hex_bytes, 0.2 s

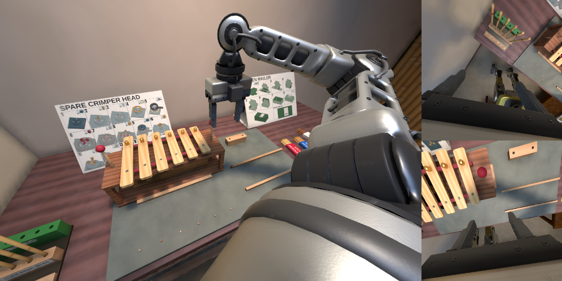R 45 226 365, 0 100 0, 92 0 40, 70. L -440 67 -63, 0 100 0, 70 0 72, 110. Base. Head -46 40. Camera 521, 0 64 76, 100 0 0

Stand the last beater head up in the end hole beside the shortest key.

done
